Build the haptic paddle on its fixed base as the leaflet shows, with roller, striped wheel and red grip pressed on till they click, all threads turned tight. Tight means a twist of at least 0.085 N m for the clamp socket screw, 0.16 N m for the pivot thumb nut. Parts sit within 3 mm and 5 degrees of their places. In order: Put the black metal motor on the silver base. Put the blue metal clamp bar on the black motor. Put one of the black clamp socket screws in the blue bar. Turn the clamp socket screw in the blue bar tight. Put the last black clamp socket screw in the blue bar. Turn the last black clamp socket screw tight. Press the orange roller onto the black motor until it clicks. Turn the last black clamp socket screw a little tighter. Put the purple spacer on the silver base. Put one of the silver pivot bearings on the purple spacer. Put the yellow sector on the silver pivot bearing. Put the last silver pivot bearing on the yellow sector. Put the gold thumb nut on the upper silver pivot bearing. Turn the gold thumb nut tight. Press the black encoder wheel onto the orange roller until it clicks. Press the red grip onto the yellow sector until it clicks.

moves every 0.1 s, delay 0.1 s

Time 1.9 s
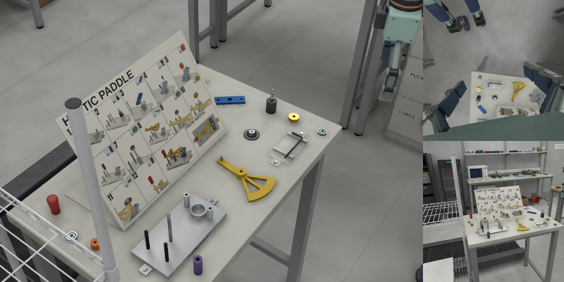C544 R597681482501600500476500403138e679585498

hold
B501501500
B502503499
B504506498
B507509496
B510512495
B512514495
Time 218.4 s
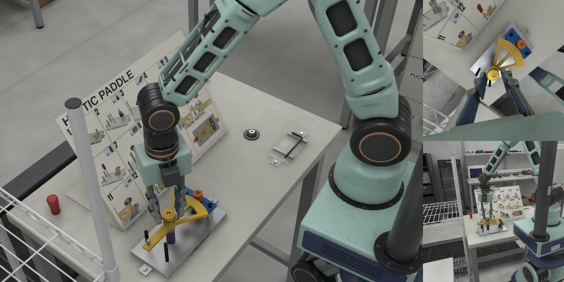C544 R480725428501600501588499548036e539591441

R500500499500449500463
R501500500500469500500
R500500500500490500500
hold
R501500500500500500500
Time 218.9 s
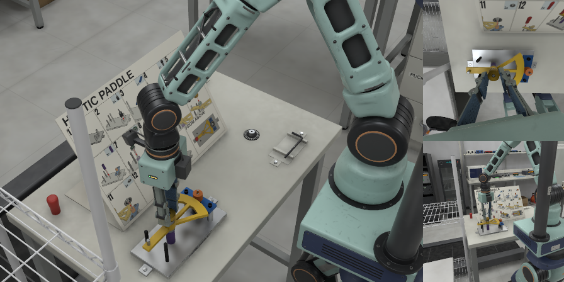C544 R480725428501600501535499594029e539592444

hold
R501500501500504500500
R501500501500524500500
R500500501500545500500
R500500500500554500500
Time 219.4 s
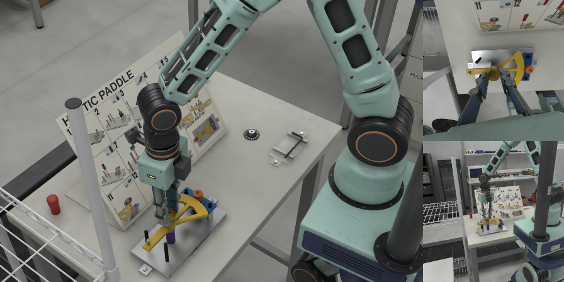C544 R480725428501600501549499587028e539591443

R500500500500557500500
R500500500500555500500
R500500500500555500500
R500500500500555500500
R500500500500555500500
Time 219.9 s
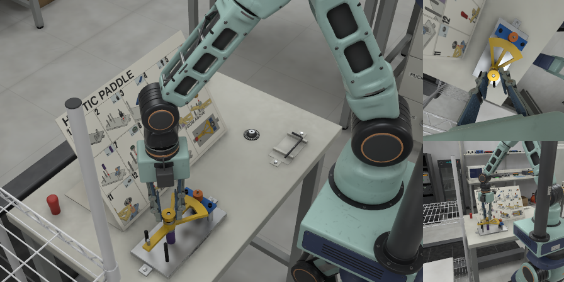C544 R480725428501600500600499502028e539591437

R500500500501555500500
R500500500501556500500
R500500501500555501500
R500500501500555501500
R500500501501555500500
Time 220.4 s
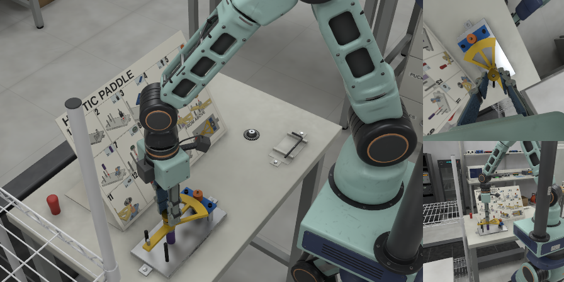C544 R480725428501600500550499414028e540590431

R500500501501555500500e500501484
R500500501501554500500
R500500501501555500500
R500500501501556500500
R500500501501556500500
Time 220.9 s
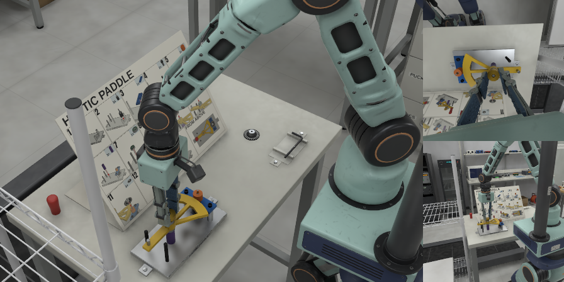C544 R480725428501600500450500413028e540591424

R500500501501555500500
R500500501501555500500
R500500501501556500500
R500500501501556500500
R500500501501555500500
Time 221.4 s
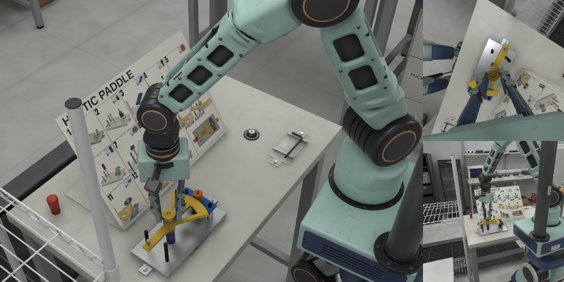C544 R480725428501600500400501501028e540591417

R500500501500555500500
R500499501500555500500e500505480
R500499501501552500500
R500499501501532500500
R500499501500511500500
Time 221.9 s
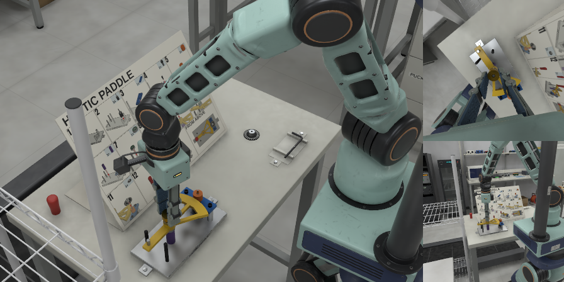C544 R480725428501600500450500587028e540594408

hold
hold
R500499501501499500510
R500499501501499500508
hold
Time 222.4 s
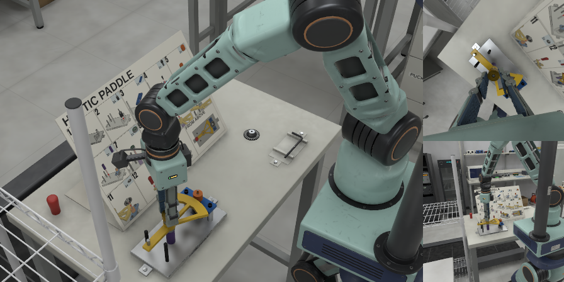C544 R480725428501600500459500591029e540594407

hold
R501501500500486499500
R501501500500463499500
R500500500499448500500
R500499500499443500500
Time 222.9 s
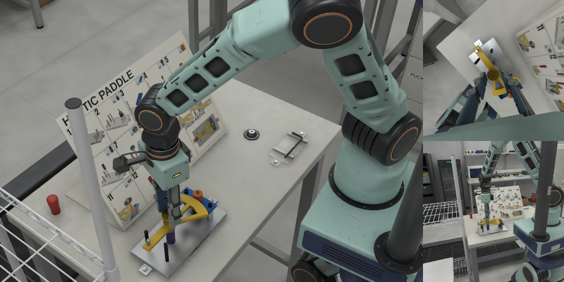C544 R480725428501600501437500578037e540593409

R500499500500442500500
R500499499500442500500
R500500500500443500500
R500500500500442500500
R500500500500443499500
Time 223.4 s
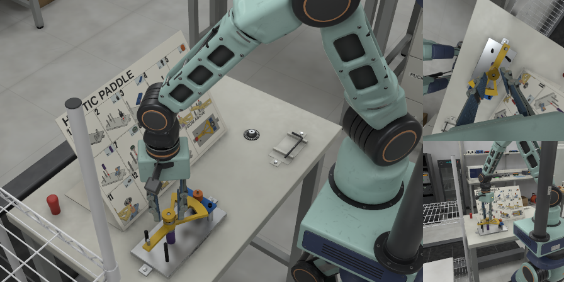C544 R480725428501600501402501480037e540591418

R500500500500444499500
R499500500500443500500
R500500500499442500500
R501500500500442499500
R500500500500443499500
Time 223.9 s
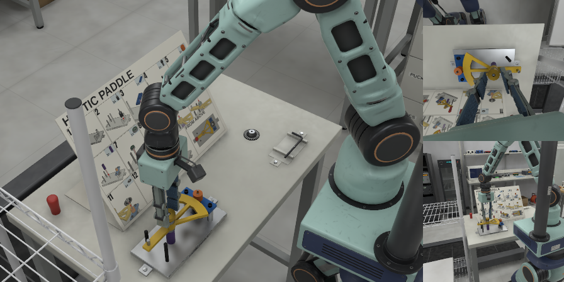C544 R480725428501600500472501404037e540590426

R500500499500443500500e500500509
R500500500500443500500
R500500500500442500500
R500501500500442499500
R500501500500455499463
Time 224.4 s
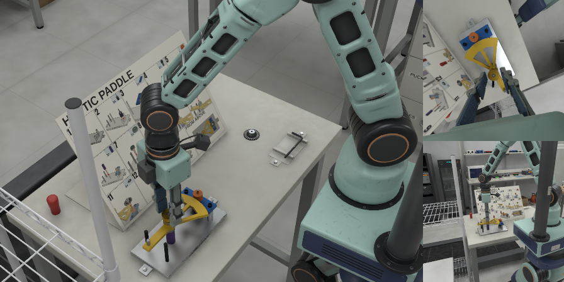C544 R480725428501600501572500430037e540590432

R500500500499478500500
hold
R500500500500500500500
hold
hold
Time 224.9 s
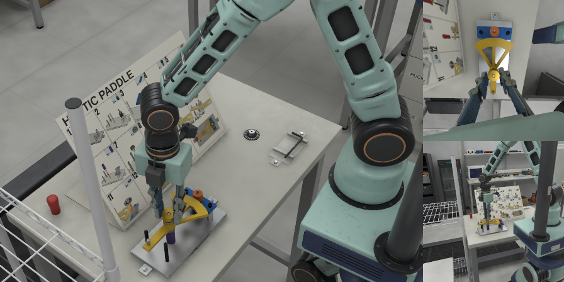C544 R480725428501600500594499466029e539590435

R500500500500513500500
R500500500500535500500
R500500500500550500500
R500500500501554500500
R500500500501554500500
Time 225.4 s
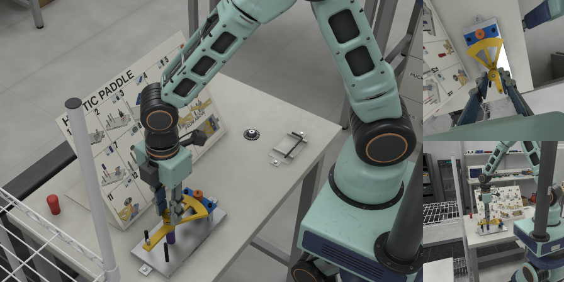C544 R480725428501600500569499428028e539590432

R500500500500555500500
R500500501500555501500e502500485
R499500501501554501500
R499500501501555500500
R499500501500555500500
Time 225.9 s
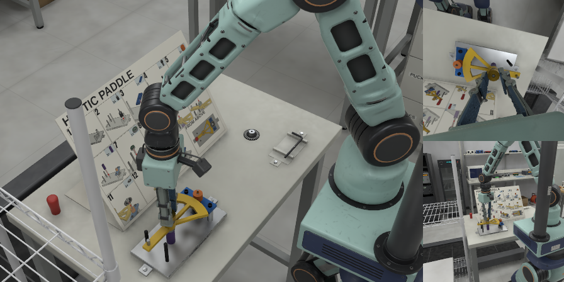C544 R481725428501600500472500404028e540590425

R500500501501555500500
R500500501501554500500
R500499501501555500500
R500499501501555500500
R500499502501555500500
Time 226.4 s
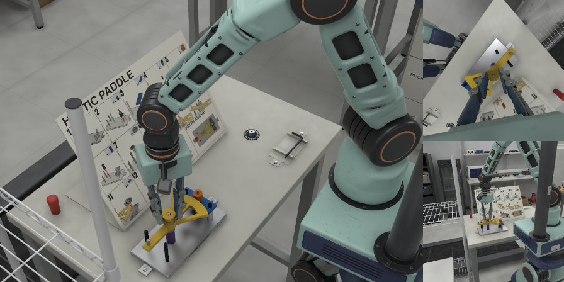C544 R480725428501600500403501476028e540591419

R500499502501555500500
R500499502501556500500
R500499501501556500500
R500499500500543500500
R499500500500520500500
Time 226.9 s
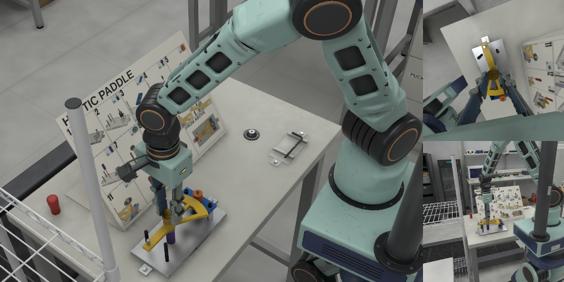C544 R481725428501600500430500571027e540593411

R500500501500506500500
hold
hold
R499500501501516500500e501503491
R499500501501528500500
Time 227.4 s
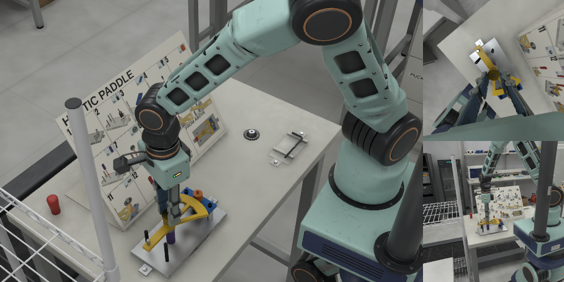C544 R481725428501600500445501583028e540593410

R499500501500522501500
R499500501500509501500
R500500501
hold
R500500501501501500510
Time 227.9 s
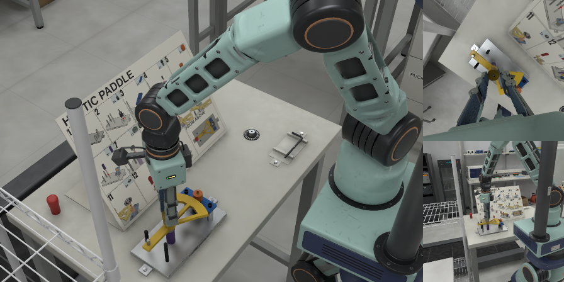C544 R480725428501600500467500594028e540594407

R500500501501501500509
R500500500500500500500
hold
hold
hold
R500494500
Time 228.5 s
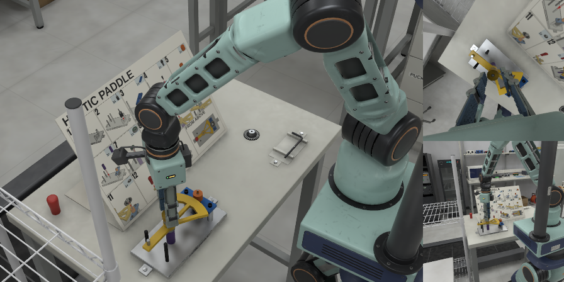C544 R480725428501600500467500594038e540594406

R501487502500499500500
R506484512500492500500
R513487523500483500500
R519492536500477500500
R524498544500474500500
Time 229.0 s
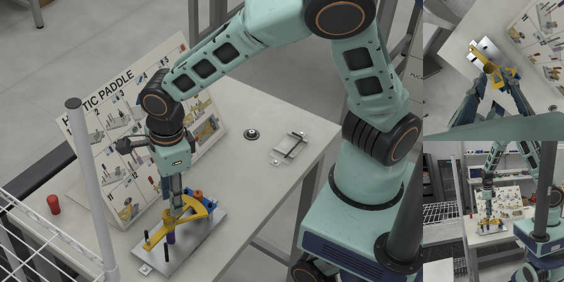C544 R483719433501600500456500590038e545590411

R525503547500472499500
R525505547500472499500
R525506546500472500500
R525507546501472500500
R525509546501472500500
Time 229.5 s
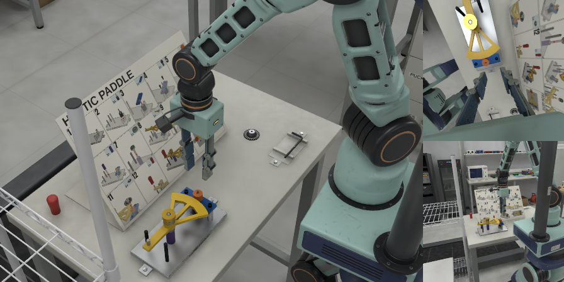C544 R497720458500600499417501556038e549587426

R524510546500472499500
R525511547500471499500
R525511547501471500500
R526512546501472500500
R525513546501472500500
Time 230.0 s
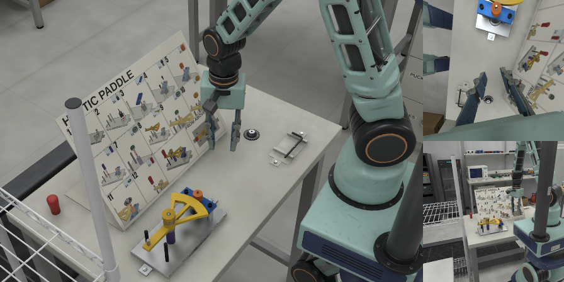C544 R511726483501600499400501506038e546588440

R524515545500472500500
R524516545500472500500
R524518544501475500500
R522519541501479500500
R516519530501488500500
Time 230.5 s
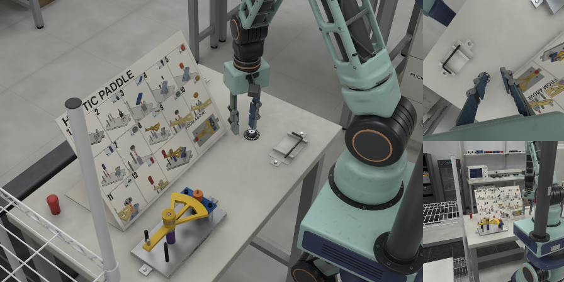C544 R525734507500600499410500456038e544593459

R510518519
R505510507
R501503502
hold
hold
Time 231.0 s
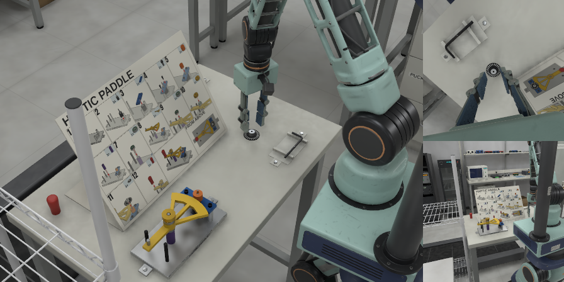C544 R530741516500600499415500447038e543598470

R500508500
R501515500
R500515500
R500511500e492507505
R500505500e494504502
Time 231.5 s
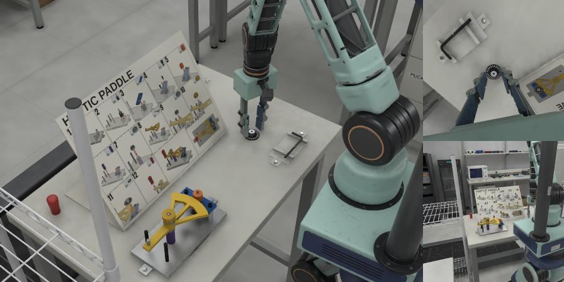C544 R530746516500600499415500447038e541601473

Re498501500
R500500500
R500500500500500500462
R500500500
hold
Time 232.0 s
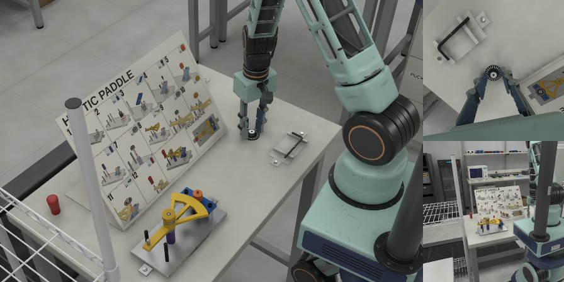C544 R530748516500600499415500447035e539602473

hold
hold
hold
hold
hold
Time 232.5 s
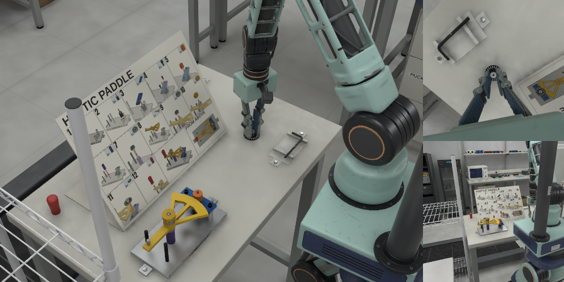C544 R530748516500600499415500447014e539602473

R500494500
R499488498
R494482488
R489479476500500499500
R483478465
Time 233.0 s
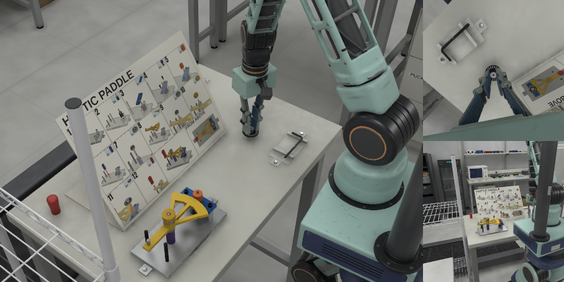C544 R529742513500600500415500447014e541599469

R479479459
R479481456
R479483455
R478484456
R478484455
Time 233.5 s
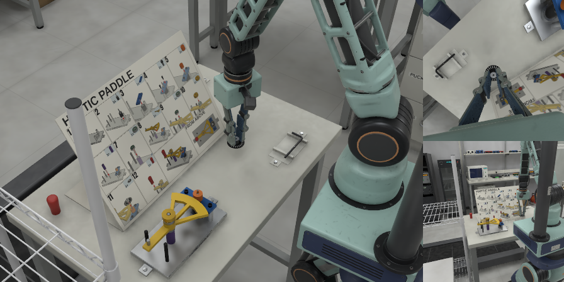C544 R517731490501600500415501447014e544590449

R478485454
R478487454
R477488454
R477489455
R479493455
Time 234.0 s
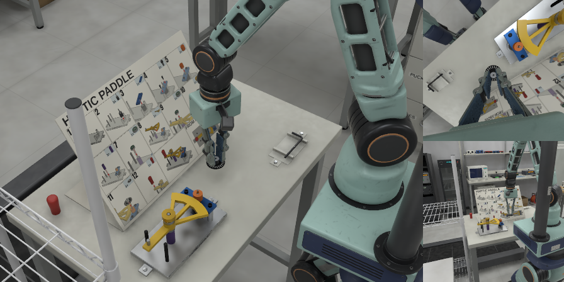C544 R504723465502600501415502447014e550586435

R479497457
R483503467
R490509479
R495507489
hold
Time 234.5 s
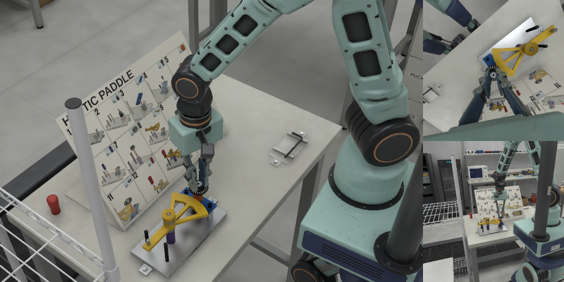C544 R496724448502600500415502447014e548587429

hold
R500500501
hold
hold
R500504500
R500508500
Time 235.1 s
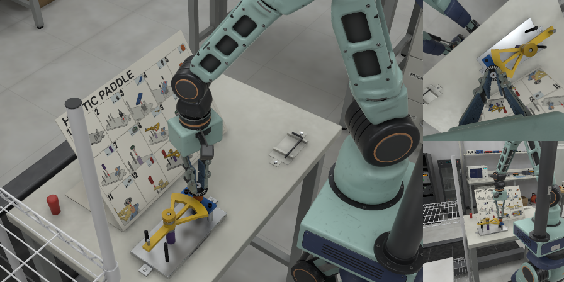C544 R495724448501600500415501447014e548587429

R500507500
hold
hold
hold
R500505500
R500510500
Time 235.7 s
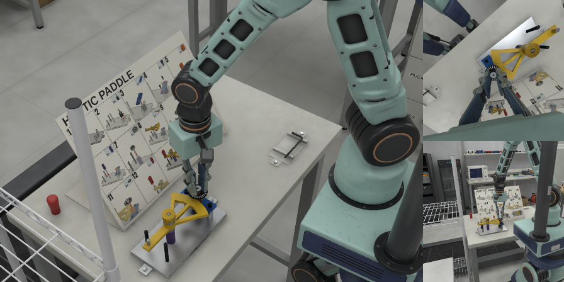C544 R495727448501600500415501447014e546588429

R500512500
R500516500500500500500
hold
R501514500
R501513500
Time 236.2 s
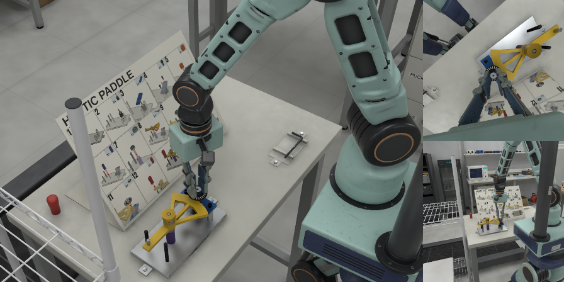C544 R495729448501600500416501446015e544588429

hold
R500512500
R500506500
R501500500
R501498500
hold
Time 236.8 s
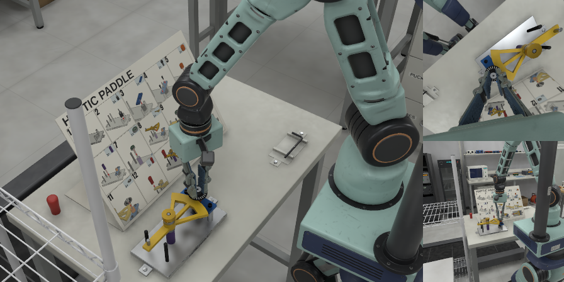C544 R495729448501600500416501446014e544588429

hold
R500498500500500500513
hold
hold
R500500500
hold
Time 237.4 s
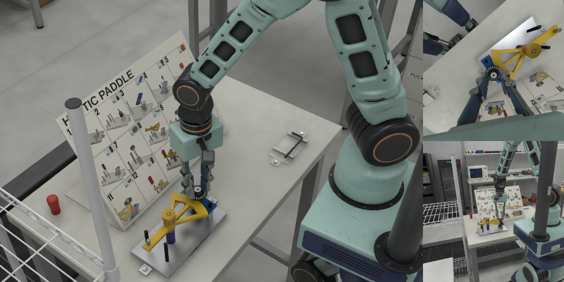C544 R495728448501600500416501446028e545588429

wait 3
R500494500
R498487499
R489480495500497500500
R477478490500493499520
R464481486500489499500
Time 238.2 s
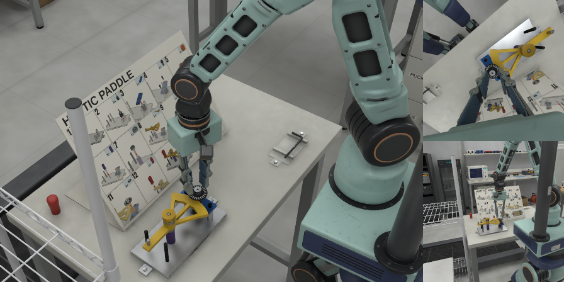C544 R493723447501600500417501445028e548587429

R455485482500486500500
R452489481500486500500
R450491482500486500500
R448494483499485501500
R449496484499484501500
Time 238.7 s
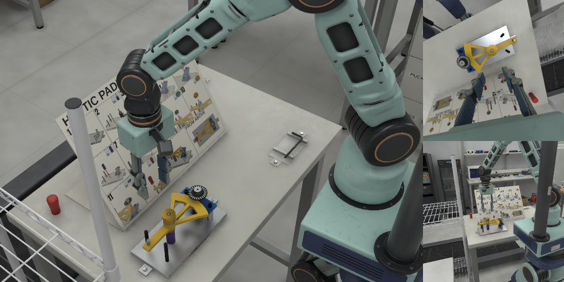C544 R470714438502600501432502426048e537592426

R449498487500485501500e467523494
R448501490500485501500e466527495
R446505494499484501500
R447509501499485501500
R449513508500487501500
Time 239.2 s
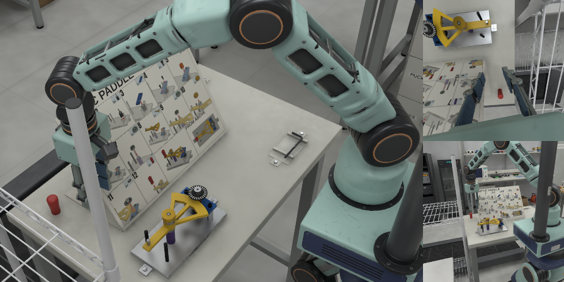C544 R441714432502600500457501410048e518606424

R451516514500488502500
R453519520500488502500
R457521526500488501500
R468524529500490501500
R481524531500492502500
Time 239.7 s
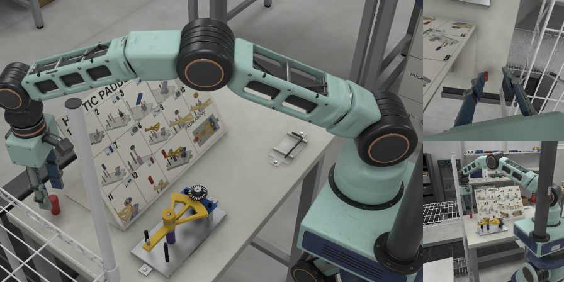C544 R415723441502600500480501402048e499633432

R493522525500494502500
R501520515500497501500
R503512506
hold
R500499501
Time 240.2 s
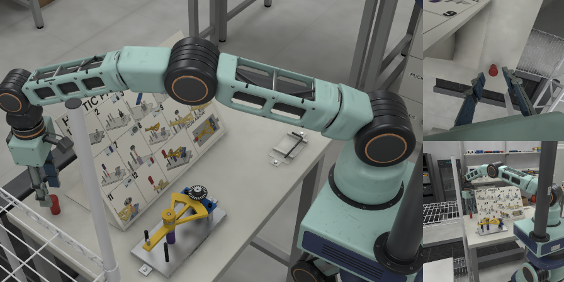C544 R411735452502600500489500401048e495643439

hold
hold
hold
R500509499
R500518499
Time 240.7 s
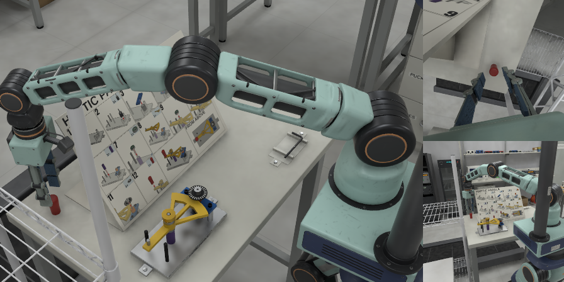C544 R411735452501600500489500401048e495643439

R500519499
R500514500
R500507500
hold
hold
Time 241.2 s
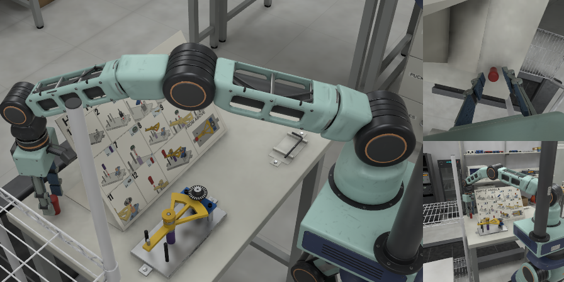C544 R411742452501600500489500401048e494646439

R500499500500500501460
R500500500500500501460
R500500500500500500460
R500500500500500499462
hold
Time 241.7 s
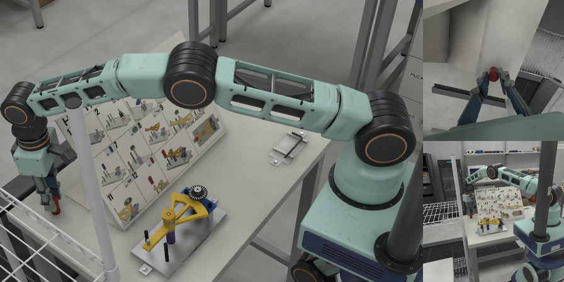C544 R411742451501600500489500401024e494645438

hold
hold
hold
R500494500
R499488499
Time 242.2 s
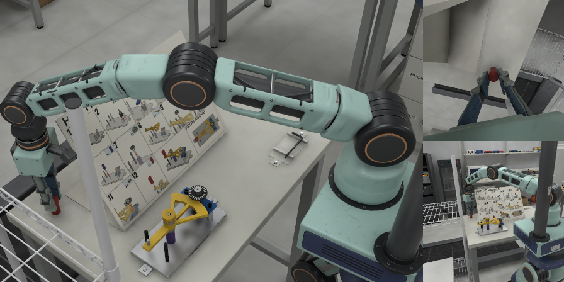C544 R411742452501600500489500401023e494646439

R496485493
R495485486
R507484478
R523483473
R536480472
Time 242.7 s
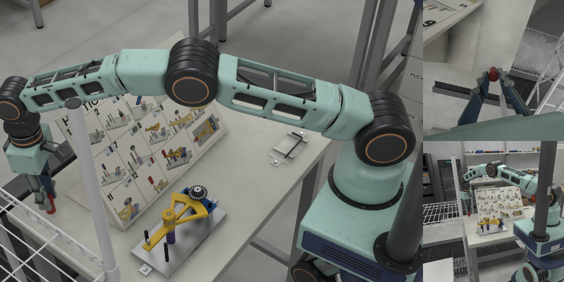C544 R413734444501600500489500401023e495642436

R542480474
R546481475
R548483477e533457485
R548484478e534461486
R548484478e535465489
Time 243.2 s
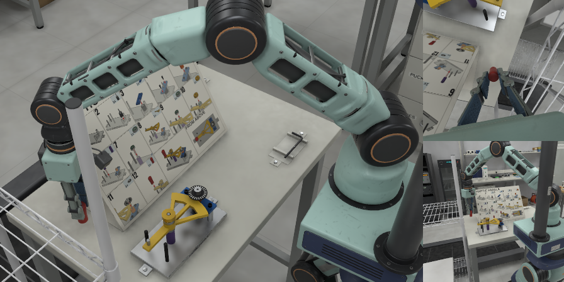C544 R436723430500600500489500401023e512613426

R549485479
R548487480
R548490479
R545494481500499499500
R534503486
